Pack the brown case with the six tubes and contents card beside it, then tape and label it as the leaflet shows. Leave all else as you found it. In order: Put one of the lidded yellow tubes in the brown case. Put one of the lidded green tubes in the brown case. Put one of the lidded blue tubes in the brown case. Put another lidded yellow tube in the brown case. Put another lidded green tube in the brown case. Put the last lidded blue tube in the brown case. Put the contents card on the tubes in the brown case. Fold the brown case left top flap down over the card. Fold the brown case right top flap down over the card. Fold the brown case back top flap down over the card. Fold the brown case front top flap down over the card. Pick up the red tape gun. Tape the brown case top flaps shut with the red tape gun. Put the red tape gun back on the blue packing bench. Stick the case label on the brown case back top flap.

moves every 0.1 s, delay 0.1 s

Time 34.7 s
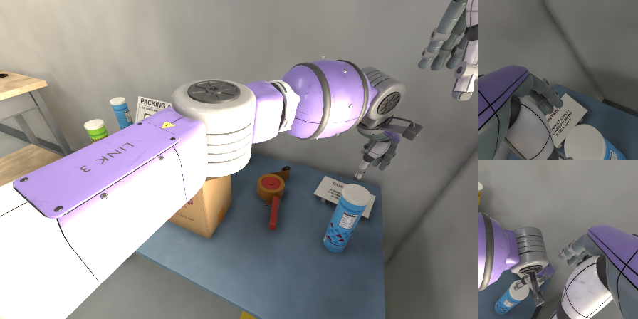C538 R564523323500600500534500594096t515488623i521606624m504606625r487607622e604512256 L579588354495600497417494445071t515497625i524410626m507410626r490460566e493536311 E520538

L500500501500500500500
hold
hold
hold
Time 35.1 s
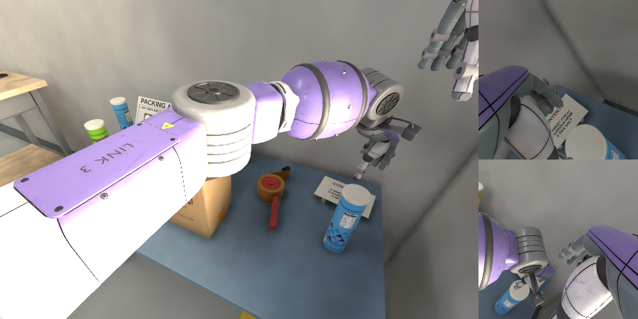C538 R564523323500600500534500594096t515488623i521606624m504606625r487607622e604512256 L579588354495600497417494445071t515497625i524410626m507410626r490460566e493536311 E520538

L499509500t500506500i500493500m500494500
L499519500t500508500i500492500m500492500
L500526500
L500527500
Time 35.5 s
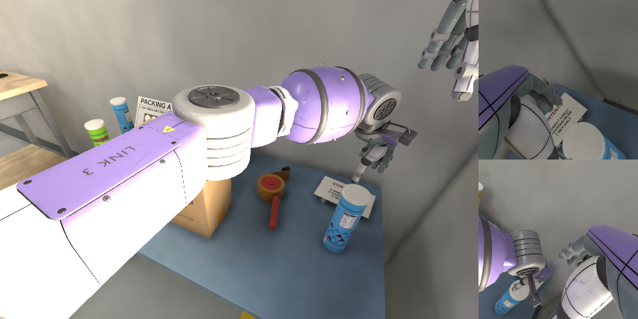C538 R564523323500600500534500594096t515488623i521606624m504606625r487607622e605512256 L578593354495600497417494445084t515503625i524403626m507404626r490460566e493539311 E520538

L500527500
L499526500
L500523500
L500521500
